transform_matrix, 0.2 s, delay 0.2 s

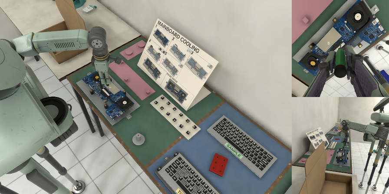R 530 148 155, -1 0 -100, -67 -74 1, 20. Base. Camera 223 -519 974, 38 45 -81, 77 -64 0
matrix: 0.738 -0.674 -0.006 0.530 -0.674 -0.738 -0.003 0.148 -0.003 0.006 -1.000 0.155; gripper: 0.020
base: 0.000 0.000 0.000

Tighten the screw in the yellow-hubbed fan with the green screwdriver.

matrix: 0.982 0.190 -0.001 0.533 0.190 -0.982 0.000 0.181 -0.001 -0.001 -1.000 0.155; gripper: 0.000
